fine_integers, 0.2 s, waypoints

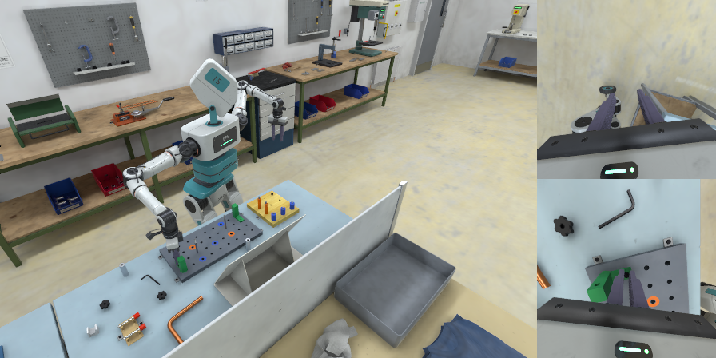R 344 -611 47, 0 0 -100, -79 61 0, 12. L 201 470 183, 0 0 -100, 98 17 0, 50. Base. Camera 1253 -1160 1147, -47 68 -56, 83 56 -2
34410,-61147,4652,13835,-28196,-2,1173,20139,46968,18332,20191,24042,9,5001,0,0,0

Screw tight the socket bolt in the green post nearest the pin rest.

34401,-61147,4656,6588,-30712,-5,0,20131,46986,18308,20191,24042,4,5001,0,1,2
